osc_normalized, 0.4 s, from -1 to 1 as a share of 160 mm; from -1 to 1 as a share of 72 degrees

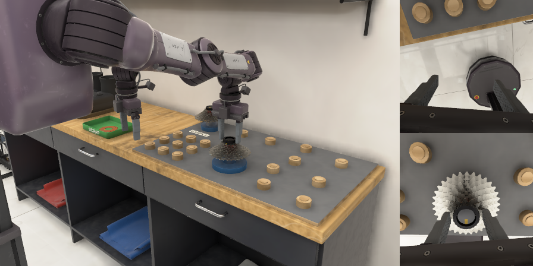R 643 -104 897, -1 0 -100, 5 -100 0, 53. L 445 161 919, 0 0 -100, -33 -94 0, 93. Base. Camera -314 -757 1355, 72 59 -36, 63 -78 -2

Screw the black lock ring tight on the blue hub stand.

[0.002, -0.004, 0.001, 0.008, -0.004, 0.560, 0.03, 0.000, 0.000, 0.000, 0.000, 0.000, 0.000, -0.70, 0.000, 0.000, 0.000]
